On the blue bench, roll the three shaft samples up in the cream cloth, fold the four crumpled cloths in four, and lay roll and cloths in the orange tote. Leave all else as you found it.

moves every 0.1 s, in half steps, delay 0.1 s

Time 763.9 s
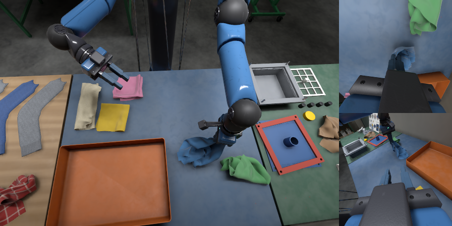C567 R468616325580540456452500412030e450590425 L556646283503600492476493403003e554578367

R500506500 L490440506491516495500
R500506500 L487440510490518496500
R500508500 L486442512490518496500
R500508500 L486442512487518494500
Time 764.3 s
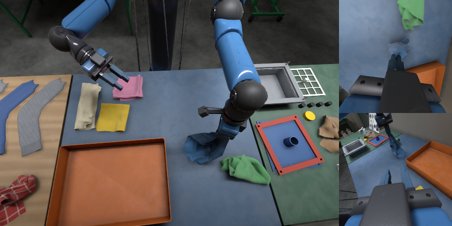C567 R468618325580540456452500412030e450590425 L554632284505599485464487408003e552582373

R501506502 L484444513487520494500
R501506502 L482444514487522494500
R500506500499500498500 L482442514487520494500
R500506500 L482444514487520494500
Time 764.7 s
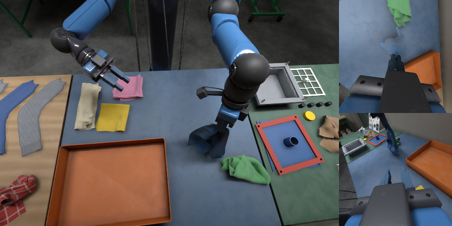C567 R468619325580540456452500412030e450590425 L550620287505596474450480416003e551585379

R500506500 L482444514486520493500
R500506500 L482444514486520493500
R500506500 L476444516489520494500
R498506501 L473448519490520496500
